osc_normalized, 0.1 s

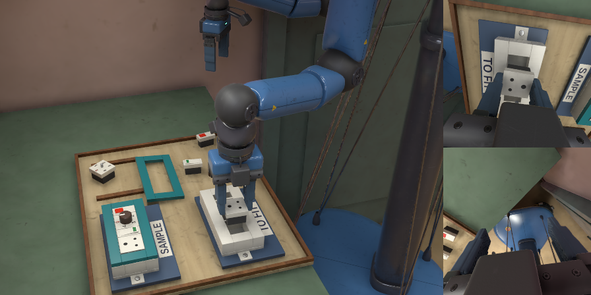R 461 -4 157, 0 0 -100, 0 -100 0, 94. L 230 528 105, 1 -1 -100, 84 55 0, 44. Base. Camera -25 1311 775, 28 -79 -55, -94 -34 0

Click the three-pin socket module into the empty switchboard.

[0.000, 0.000, 0.000, 0.000, 0.000, 0.000, -1.00, -0.010, 0.007, -0.014, 0.001, 0.001, 0.011, 0.27, 0.000, 0.000, 0.000]
